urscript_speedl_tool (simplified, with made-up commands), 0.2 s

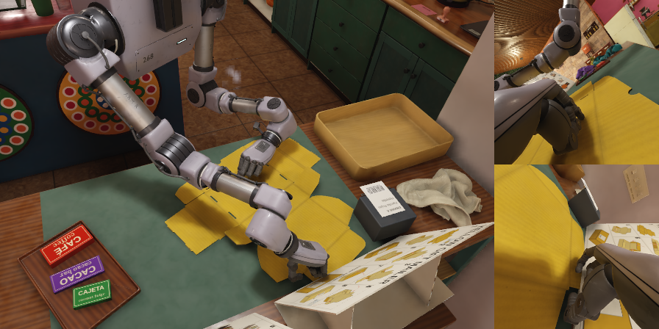R 207 881 461, 18 93 -33, 94 -7 33, 23, tips 16 20 108, 23 73 109, 5 44 74, -11 40 66, -27 38 60. L 29 876 785, -31 85 -42, 52 52 68, 0, tips 21 -44 80, 21 -53 127, 5 -44 74, -11 -40 66, -27 -38 60. Base. Camera 888, 4 72 69, 100 -5 0

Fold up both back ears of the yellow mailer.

right: speedl(in_tool([0.000, 0.000, 0.000, 0.00, 0.00, 0.00]), a=5)
right: rq_move(196)
right: set_thumb([0.000, 0.000, 0.000])
right: set_index([0.000, 0.000, 0.000])
right: set_middle([0.000, 0.000, 0.000])
right: set_ring([0.000, 0.000, 0.000])
right: set_little([0.000, 0.000, 0.000])
left: speedl(in_tool([0.000, 0.000, 0.000, 0.00, 0.00, 0.00]), a=5)
left: rq_move(255)
left: set_thumb([0.000, 0.000, 0.000])
left: set_index([0.000, 0.007, 0.000])
left: set_middle([0.000, 0.000, 0.000])
left: set_ring([0.000, 0.000, 0.000])
left: set_little([0.000, 0.000, 0.000])
set_base([0.000, 0.000, 0.00])
